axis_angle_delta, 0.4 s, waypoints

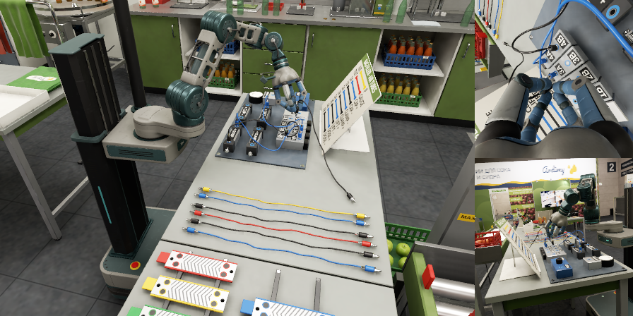R 592 143 982, 38 -44 -82, 17 90 -41, 12, tips 0 -19 157, 11 0 154, 0 12 154, -18 0 157. Base. Camera 572 -1043 1584, -14 80 -59, 99 17 -1

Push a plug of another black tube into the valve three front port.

position: -0.9 -0.7 -0.5; gripper: 0.0; thumb: 0.0 0.6 -0.2; index: -0.2 0.0 0.0; middle: 0.0 -0.2 -0.1; ring: 1.0 0.0 -0.4
base: 0.0 0.0 0.0
